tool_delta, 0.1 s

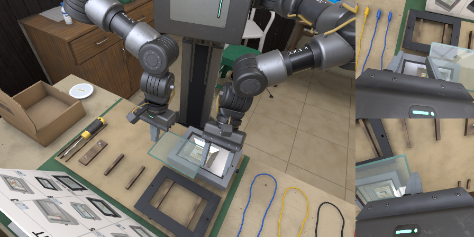R -61 557 426, -8 99 -11, -86 -2 51, 0. L 121 551 319, -22 81 -54, -86 11 51, 58. Base. Camera 651, 2 74 68, 100 -3 0

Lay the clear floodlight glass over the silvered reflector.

R468460493502500500500 L473468483499500499502 B500500500
